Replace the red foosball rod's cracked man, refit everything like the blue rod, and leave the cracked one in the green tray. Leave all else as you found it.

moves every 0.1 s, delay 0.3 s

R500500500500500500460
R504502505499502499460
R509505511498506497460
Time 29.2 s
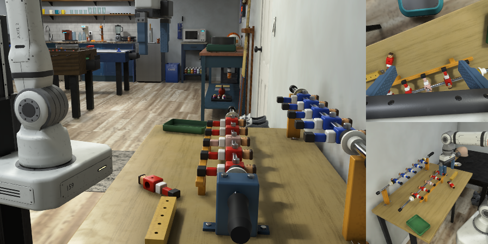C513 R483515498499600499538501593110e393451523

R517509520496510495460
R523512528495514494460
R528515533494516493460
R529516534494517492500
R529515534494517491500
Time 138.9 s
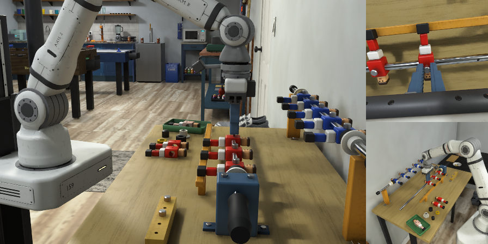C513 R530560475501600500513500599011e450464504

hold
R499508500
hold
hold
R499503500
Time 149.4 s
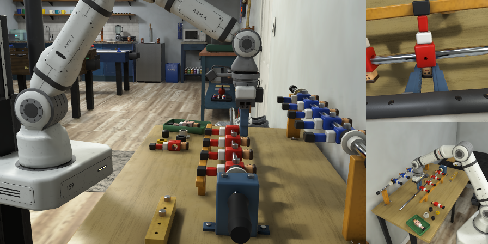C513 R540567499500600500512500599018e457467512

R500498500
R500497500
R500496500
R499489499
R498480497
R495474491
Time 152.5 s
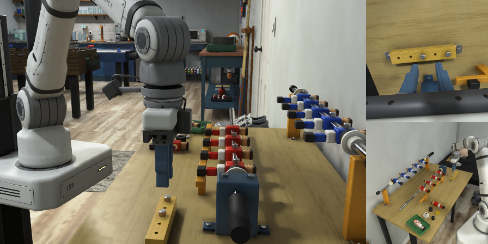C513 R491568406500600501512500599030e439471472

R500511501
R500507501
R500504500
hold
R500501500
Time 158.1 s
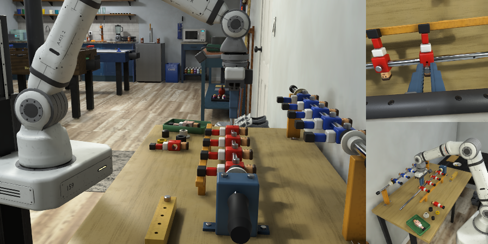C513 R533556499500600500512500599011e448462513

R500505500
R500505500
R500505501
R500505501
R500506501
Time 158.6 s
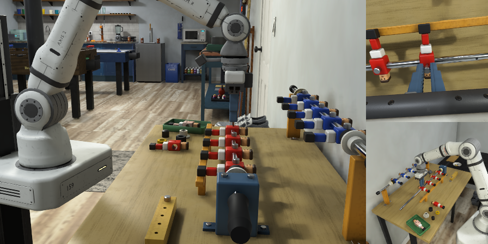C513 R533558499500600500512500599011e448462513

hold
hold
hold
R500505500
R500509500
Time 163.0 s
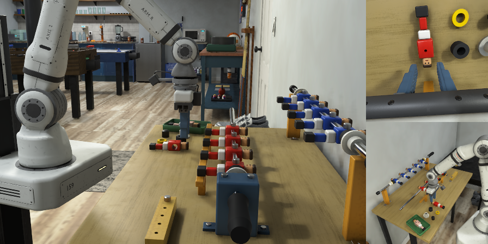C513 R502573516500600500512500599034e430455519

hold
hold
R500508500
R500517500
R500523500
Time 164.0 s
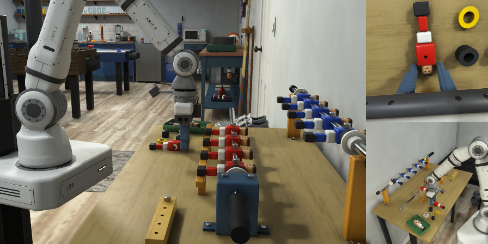C513 R502582516500600500511500599034e436457519

R500499500500500500466
hold
hold
R500500500
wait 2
R500499500
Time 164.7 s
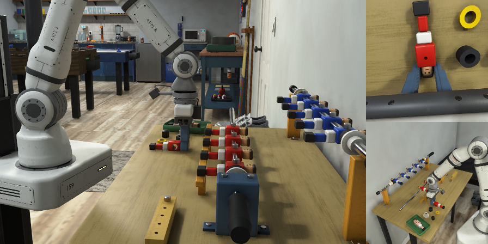C513 R502582516500600500511500599018e436457519

R500490500
R500480501
R502470505
R505467511
R509471519
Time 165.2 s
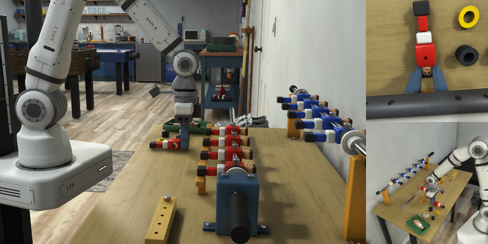C513 R501577516500600500511500599017e434456519

R512479527
R517489538500500501500
R521495546501500502500
R524498551
R525498553501501501500
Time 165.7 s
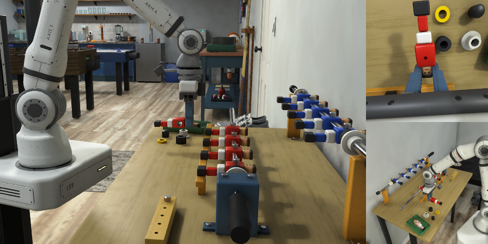C513 R507566527500600499511501599017e430455522

R525498553
R524499553501500501500
R524499553501500501500
R525499552
R527499549500501501500
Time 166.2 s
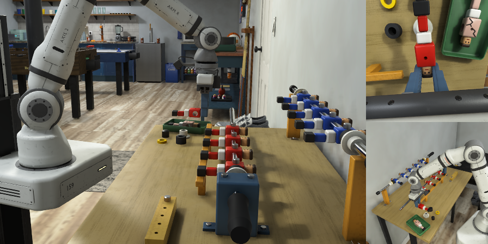C513 R520565553497600500512500599017e443460531

R529500543
R533502533
R536504523501500500500
R537505511
R534505502
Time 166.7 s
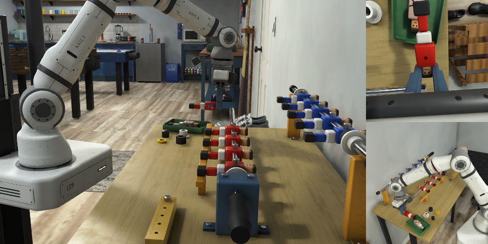C513 R537565576496600500513501599017e458470543

R524504493
R513502488
R505501490500500500500
hold
hold
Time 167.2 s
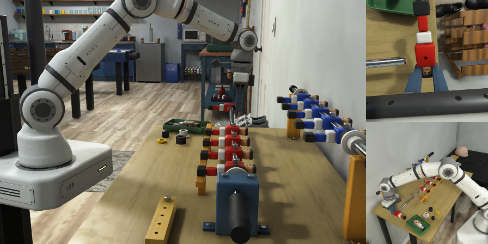C513 R549567576496600501513500599017e468479545

hold
R499499497
R499499493
R499499489
R498499487
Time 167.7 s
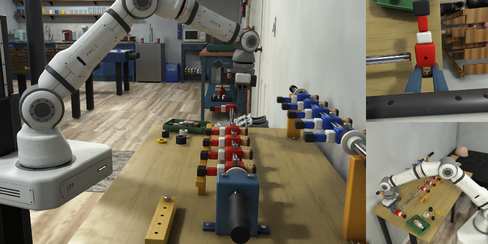C513 R549567574495600501513500599017e469479544

R498499484
R498499480
R498499475
R497500469
R496500460
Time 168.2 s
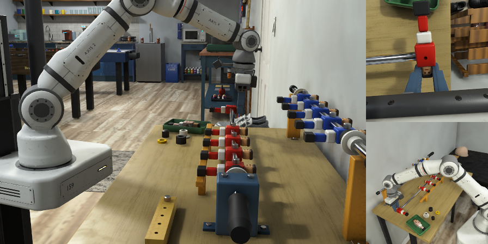C513 R548567567496600501513500599017e467477540

R495500451
R495500446
R495499445
R495499448499500499500
R496499453499500497500
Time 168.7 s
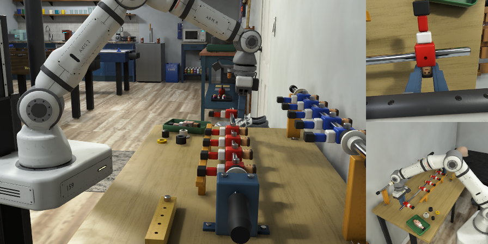C513 R546567546495600501513500599017e464472531

R497499463499500497500
R498499474499500497500
R498499485
R499499491
hold
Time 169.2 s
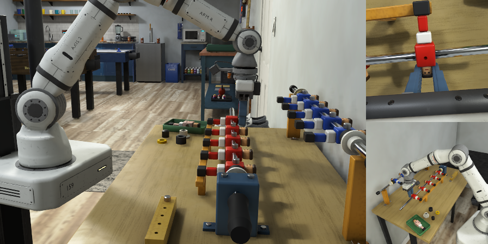C513 R543567524500600500512500599017e460469522

hold
hold
hold
R500500500
R500499500500500500512
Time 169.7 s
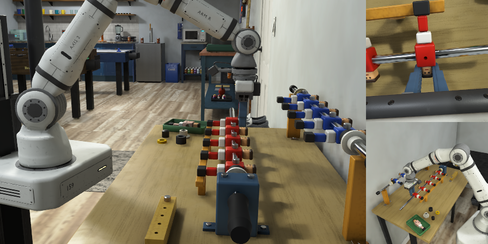C513 R543567523500600500512500599017e459468521

hold
R500498500
R500498500
R499492499
R499484498
R497477494
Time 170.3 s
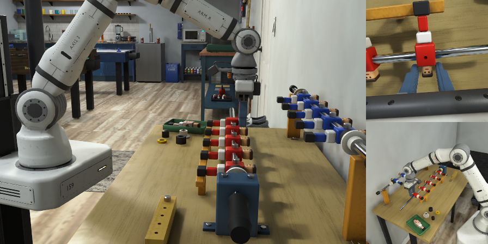C513 R543566523500600500512500599029e459468521

R494475488
R490478479
R485484469
R482491460
R478496453
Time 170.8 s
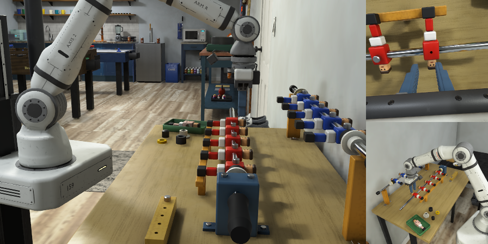C513 R540556517500600500513500599029e454465519

R477499449500500500500
R476500448
R476500448
R475500448
R475499447
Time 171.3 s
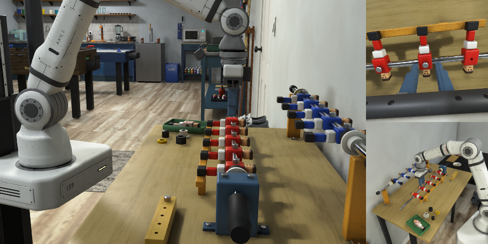C513 R529554495500600500513500599029e445460512

R476500447
R477500448
R476500448
R476499448
R476500448
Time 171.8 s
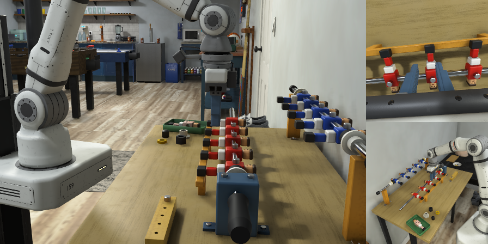C513 R517554469500600501512499599029e439459504

R476500448
R476500448499500499500
R476501448
R477504450
R480509456
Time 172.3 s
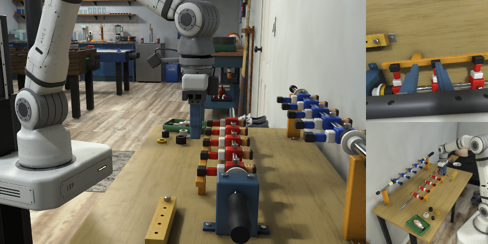C513 R502554441501600500512500599029e435460495

R484514465
R488522475
R491529480
R493534486
R496533491
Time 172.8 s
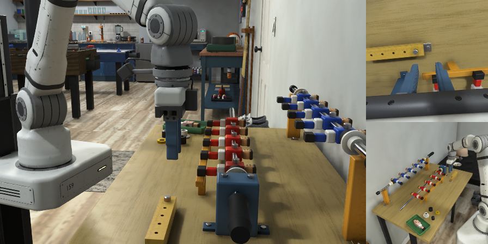C513 R494561423500600500512500599029e435463485

R498529497
R499522499
R500514500
R500509500
R500505500
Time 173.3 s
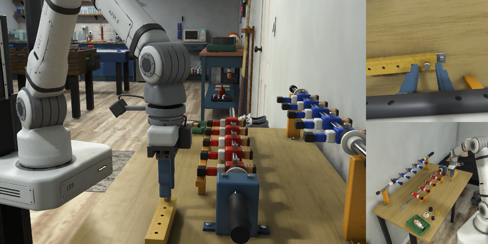C513 R492575420500600500512500599029e439467479

R500502500
hold
hold
R500501500500500500471
hold
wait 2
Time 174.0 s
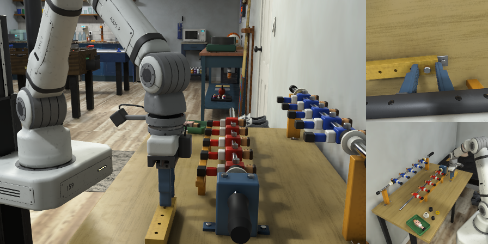C513 R492577420500600500512500599029e440468478

hold
hold
R500499500
R500495500
R500490500
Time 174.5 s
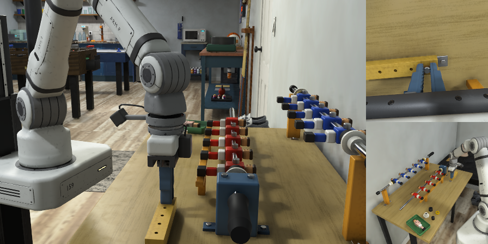C513 R492577420500600500512500599011e440468478

R500486500
R500478500
R500467500
R501458503
R502459507
R505465514
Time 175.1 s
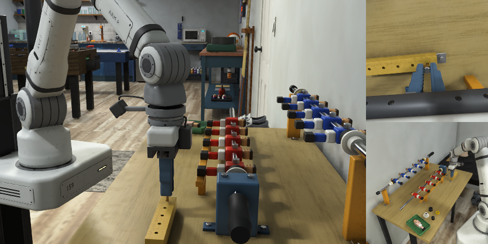C513 R492570420500600500512500599011e437465481

R508474522
R513483533
R517492543
R520497550501500500500
R521499554
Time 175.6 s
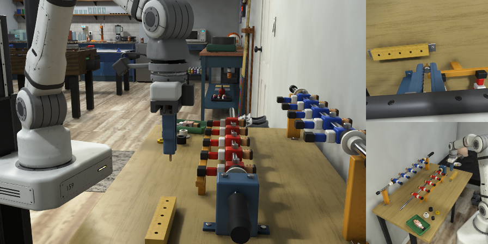C513 R495553426500600499513501599011e433461490

R522500555
R522500556
R522500555
R521500555
R521500555501500500500
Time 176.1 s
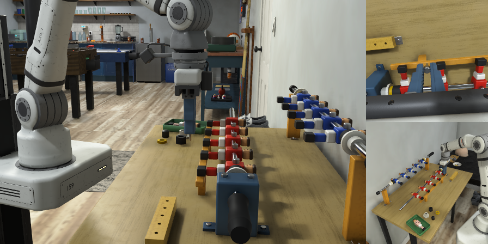C513 R506552452500600500513500599011e434458501

R522500556
R522500556
R522499555
R521499555
R521500555
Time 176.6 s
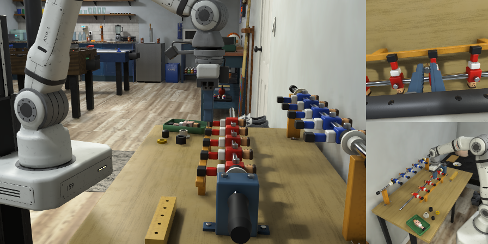C513 R517552479500600500513500599011e436457509

R521500555
R522500555
R520500551
R517500543
R512503531
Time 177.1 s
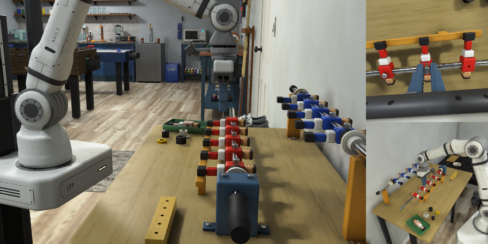C513 R530551509500600500513500599011e443459517

R508509519
R504511509
R501506503500500501500
R500501501
R500500500500500500500
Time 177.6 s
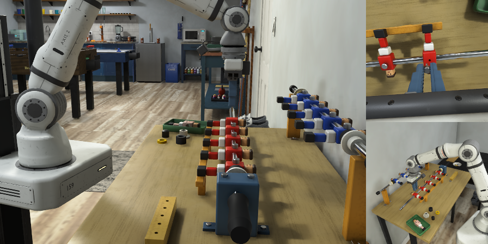C513 R536554524500600500513500599011e449462521

hold
hold
hold
R500502500
R499504499
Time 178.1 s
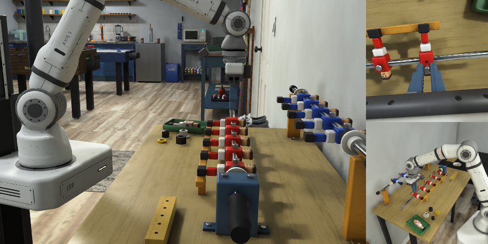C513 R536555524500600500513500599011e449462521

R499505499
R500505500
R500505500
R500505500
R500505500
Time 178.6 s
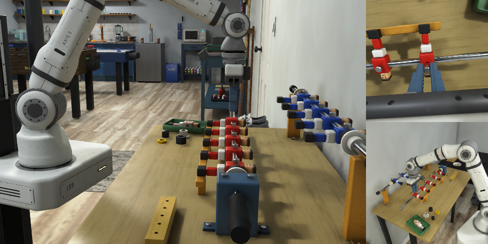C513 R536556523500600500513500599011e450463521

R500505501
R500505501
R499506500
hold
hold
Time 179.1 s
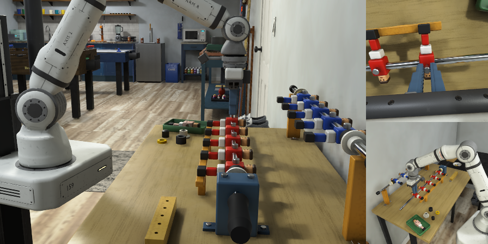C513 R536559524500600500513500599011e450463521

hold
hold
R499505500
R499509500
R500511500
R500513500
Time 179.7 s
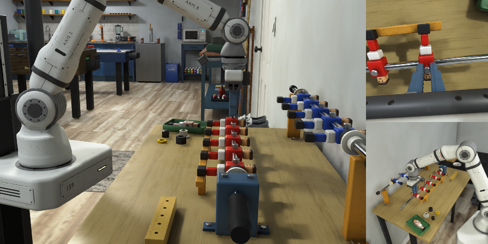C513 R536560524501600500513500599011e451463521

hold
hold
hold
R499503500
R499498500
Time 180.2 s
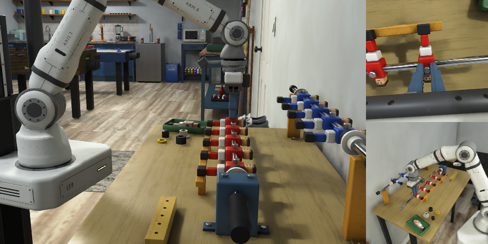C513 R536562524501600500513500599011e452464521

R499497500
hold
hold
R499498500500500500536
hold
R499499500
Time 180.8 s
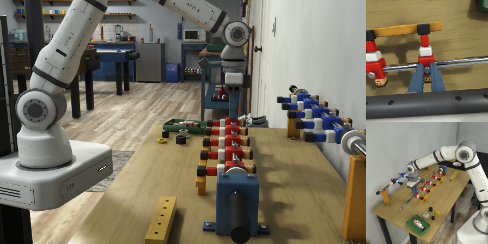C513 R536562524500600500513500599011e451463521

hold
hold
R500499500
R500498500
R500497500
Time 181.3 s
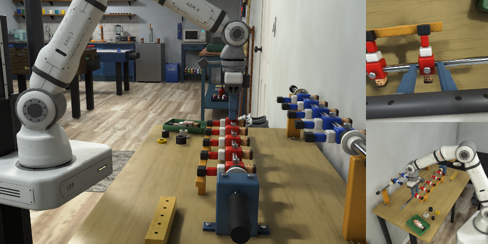C513 R536561524500600500513500599045e451463521

R498490500
R495483501501501500500
R489482503503506502500
R484487504505512505500
R480493505507516507500
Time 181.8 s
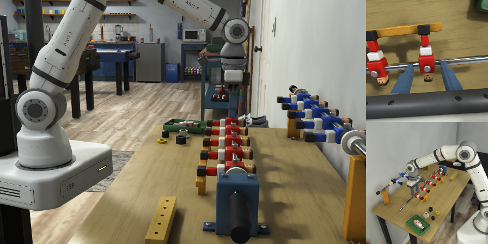C513 R534556524500600501514499599047e449462521

R477497505508517507500
R475499506509518507500
R474499506509518507500
R474499506509518507500
R475499506508518507500
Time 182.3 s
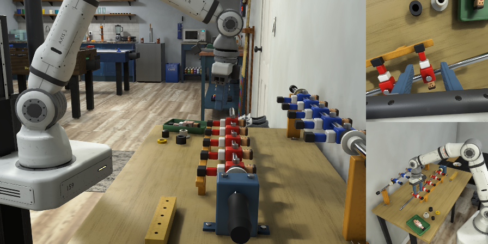C513 R525554527492599513539491592047e444460520

R476500506508518507500
R477501506508518507500
R478502505509518507500
R480503505509518507500
R483505505509518507500
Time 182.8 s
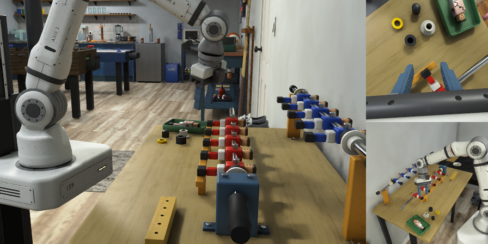C513 R512554530488594531567485573047e436457518

R484506505508518507500
R486508504508517507500
R487510504508517507500
R489512504509518507500
R491513503509518507500
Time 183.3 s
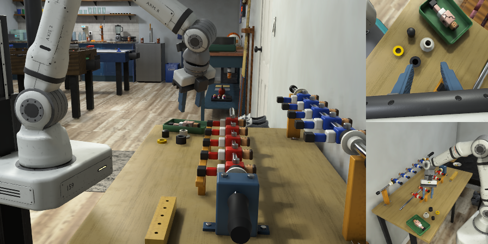C513 R504557533491587548588485546047e432455516

R492514503508518507500
R495516503508518506500
R496517503508518506500
R498518501508518507500
R499518501508516506500
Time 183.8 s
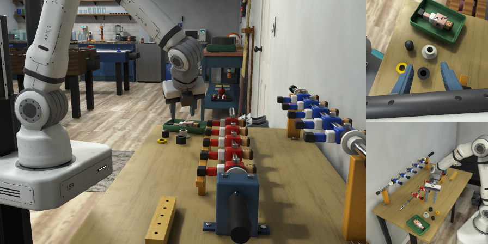C513 R499564535500577563599492511047e432456513

R500517500506514505500
R500510500504509503500
R500504500
hold
hold
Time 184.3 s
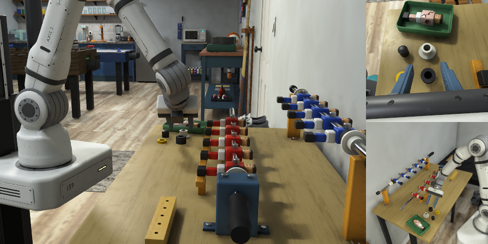C513 R498572535509571570599500488047e437457510

hold
R500508500
R500516500
R501521500
R501519500
R500512500
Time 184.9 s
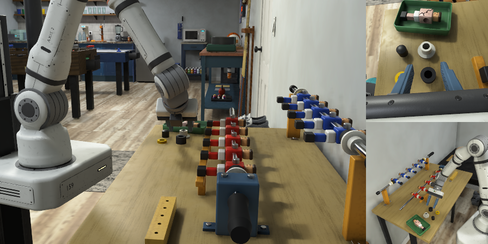C513 R498576535509571570599500487047e440459509

R500505500
hold
hold
R500500500500500500460
R499500500500500500460
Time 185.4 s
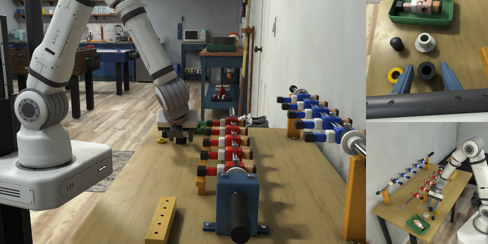C513 R499580535509571570599500487047e444461508

R499500500500500500460
R500499500500500500462
hold
hold
R500499500499500500500
R500491500497500500500
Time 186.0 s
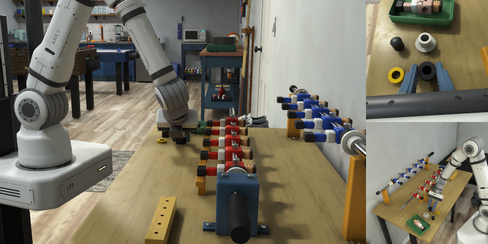C513 R498580535509571570599500487030e444461508

R500483500494500501500
R501477502488500502500
R504478506483500502500
R508483512481500502500
R511489517481500502500
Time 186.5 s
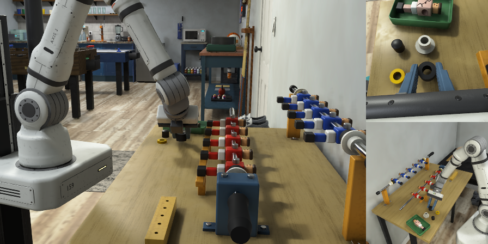C513 R499576535508575566599500487030e437457512

R516495522481500503500
R518497525480500502500
R519499527480500502500
R518499527481501502500
R518500526481501502500
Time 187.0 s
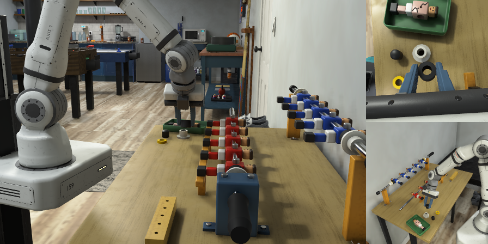C513 R505569542504592538599500488030e432455521

R518499526481500502500
R518498526480500502500
R519498526480501502500
R519498526480501502500
R518498526481500502500
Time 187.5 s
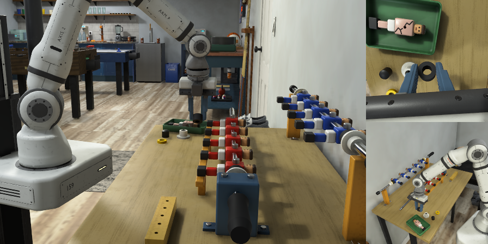C513 R514569556501600505599500488030e441459532

R518497526481500502500
R518497526481500502500
R519497526480500502500
R519497525480500502500
R521497520481500502500
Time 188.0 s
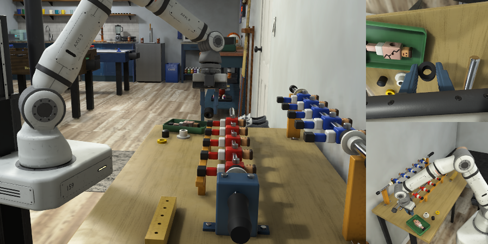C513 R524567569497596471599500487030e455470549

R522498514482500502500
R525499505483500502500
R526500499484500502500
R520500491488500502500
R512501486492500501500
